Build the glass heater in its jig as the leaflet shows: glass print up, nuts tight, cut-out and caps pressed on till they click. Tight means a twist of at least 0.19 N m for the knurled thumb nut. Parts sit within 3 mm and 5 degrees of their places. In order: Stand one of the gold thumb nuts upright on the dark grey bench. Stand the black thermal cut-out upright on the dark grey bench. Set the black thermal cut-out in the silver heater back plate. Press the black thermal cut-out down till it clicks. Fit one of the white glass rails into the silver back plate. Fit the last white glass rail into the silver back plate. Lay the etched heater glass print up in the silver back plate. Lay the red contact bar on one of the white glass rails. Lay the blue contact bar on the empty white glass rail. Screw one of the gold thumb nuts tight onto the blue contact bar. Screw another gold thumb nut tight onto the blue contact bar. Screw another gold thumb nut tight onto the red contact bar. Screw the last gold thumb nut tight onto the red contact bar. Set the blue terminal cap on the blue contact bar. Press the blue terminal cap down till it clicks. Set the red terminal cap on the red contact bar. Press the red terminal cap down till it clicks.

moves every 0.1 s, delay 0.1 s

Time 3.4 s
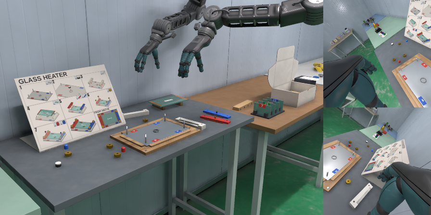C519 R486587644501600500426501432096t515488623i521606624m504606625r487607622e551518734 L528571552499600500574500568096t515512623i521394624m504394625r487393622e633512539

hold
Re508504496
Re519510489
Re528515482
R500500500e530515478
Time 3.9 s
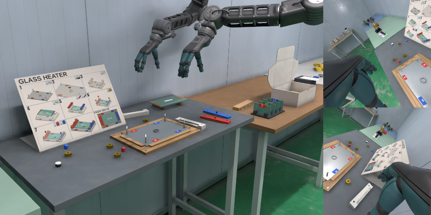C519 R486587644501600500426501432096t515488623i521606624m504606625r487607622e554520732 L528571552500600500574500568096t515512623i521394624m504394625r487393622e633512539

Re529514476
Re528513474
Re528512472
Re527511470
